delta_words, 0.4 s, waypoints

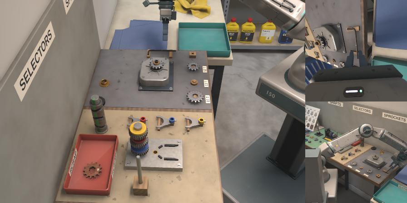R 38 746 1154, -4 87 -49, 6 49 87, 15. Base. Camera 809, -2 70 71, 100 2 0

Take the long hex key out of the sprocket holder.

R left 1 down 46 near 21 tipnear 1 ccw 1 B500500500
